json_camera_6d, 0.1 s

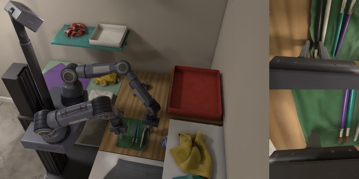R -89 314 1671, 16 73 67, 96 4 -27, 0. L 93 271 1701, -10 69 72, -97 -23 8, 25. Base. Camera 2154, -2 -71 -70
{"right": {"position": [-0.089, 0.314, 1.671], "rotation": [0.218, -0.685, 0.695, 0.963, 0.037, -0.266], "gripper": 0.000}, "left": {"position": [0.093, 0.271, 1.701], "rotation": [-0.224, 0.684, -0.694, -0.969, -0.233, 0.083], "gripper": 0.025}, "base": [0.000, 0.000, 0.000]}

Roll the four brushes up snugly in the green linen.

{"right": {"position": [-0.088, 0.316, 1.672], "rotation": [0.218, -0.685, 0.695, 0.963, 0.037, -0.266], "gripper": 0.000}, "left": {"position": [0.098, 0.276, 1.703], "rotation": [-0.225, 0.686, -0.692, -0.970, -0.228, 0.089], "gripper": 0.025}, "base": [0.000, 0.000, 0.000]}
